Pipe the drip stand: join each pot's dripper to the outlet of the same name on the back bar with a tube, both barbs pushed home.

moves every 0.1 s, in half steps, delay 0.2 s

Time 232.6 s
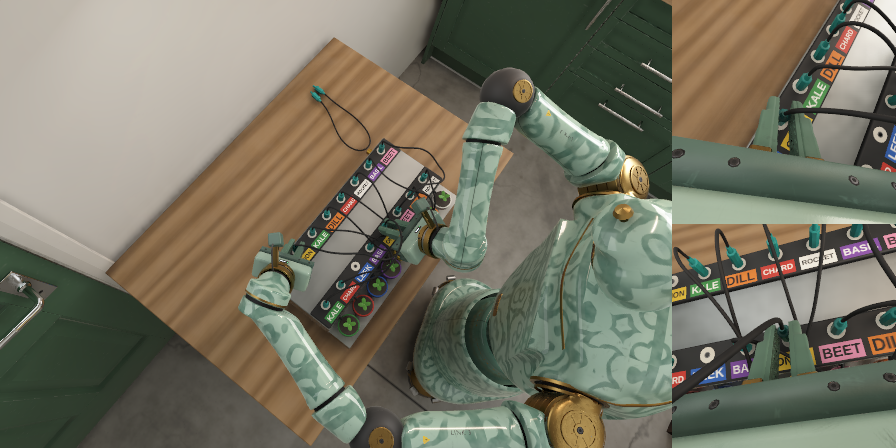C571 R540729327444571543561501579012e587661368 L491730315522571567595500470012e527692224

R500520500 L500520500
R499528501500500497500 L499524501497500500500
R496534502497500494500 L497534503
R494542503 L497540503494500500500
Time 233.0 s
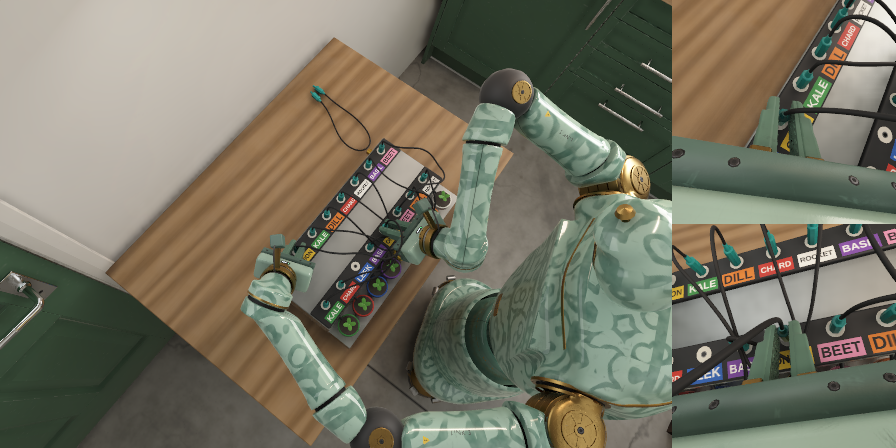C571 R540731327443570543561501579012e587663368 L491732315521570568595500470012e527694225

R493544502 L497542503
R493540502494498492500e495518506 L496540504
hold
L496538504
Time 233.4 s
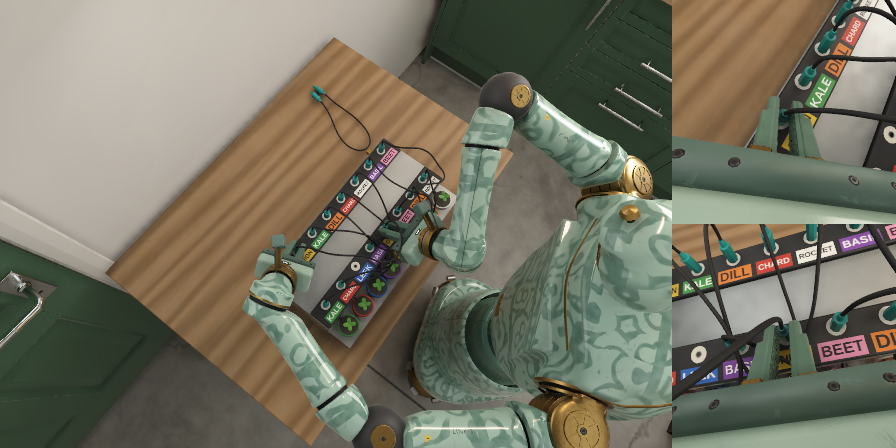C571 R540733327443570544562501579013e586664367 L491734315520571568595501470012e527695225

hold
hold
R494526500496500493500 L497526503
R497516500497500494500 L499516501497500497500
R499506499498498496500 L500506500500500497500
